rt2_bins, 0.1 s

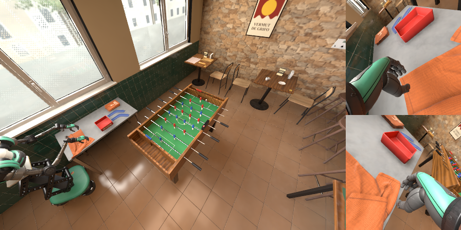R 572 -77 88, 2 0 -100, 99 15 2, 38, tips 14 20 124, 22 73 126, 4 73 126, -13 74 121, -27 75 109. L 561 245 76, 0 -1 -100, -100 2 0, 34, tips 15 -23 124, 21 -71 125, 4 -72 125, -13 -72 121, -28 -74 110. Base. Camera 796 -1573 1436, 48 46 -74, 64 -76 -6

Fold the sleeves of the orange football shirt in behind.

0 135 130 125 128 128 130 154 128 128 128 128 128 128 128 128 128 128 128 128 128 128 128 127 132 125 128 128 128 165 128 128 128 128 128 128 128 128 128 128 128 128 128 128 128 128 128 128
